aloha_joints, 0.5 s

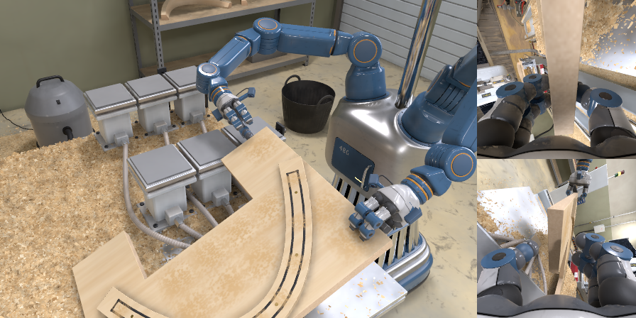R joints 37 70 62 71 -2 60 -65, 591 -41 261, 1 96 -27, 43 24 87, 47, tips 0 -36 116, 15 33 117, -15 33 117. L joints 28 23 -2 106 -68 -22 33, 592 401 263, 87 -7 -48, -48 2 -88, 19, tips 0 27 117, 15 -15 115, -15 -15 115. Torso joints 58. Camera 1101 742 855, -42 -68 -60, -85 53 1
[0.488, 0.404, -0.032, 1.846, -1.186, -0.392, 0.584, 0.17, 0.000, 0.027, 0.117, 0.015, -0.015, 0.115, -0.015, -0.015, 0.115, 0.646, 1.216, 1.087, 1.236, -0.034, 1.050, -1.143, 0.41, 0.000, -0.036, 0.116, 0.015, 0.033, 0.117, -0.015, 0.033, 0.117, 0.058]

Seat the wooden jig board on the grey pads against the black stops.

[0.485, 0.393, -0.030, 1.850, -1.183, -0.392, 0.584, 0.04, 0.000, 0.007, 0.106, 0.015, -0.009, 0.110, -0.015, -0.008, 0.111, 0.567, 1.259, 1.065, 1.254, -0.040, 0.946, -1.136, 0.34, 0.000, -0.031, 0.116, 0.015, 0.029, 0.117, -0.015, 0.029, 0.117, 0.058]
